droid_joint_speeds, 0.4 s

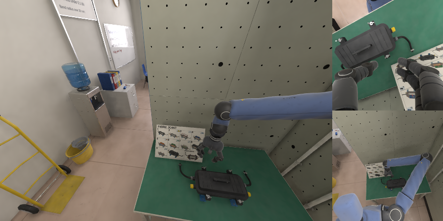R joints 101 43 -114 127 -72 -3 109, 591 -197 280, 0 0 -100, 46 89 0, 50, tips 0 -37 177, 15 36 178, -15 36 178. Torso joints 897. Base. Camera 145 6 931, 81 12 -57, 14 -99 0

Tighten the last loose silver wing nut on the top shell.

done
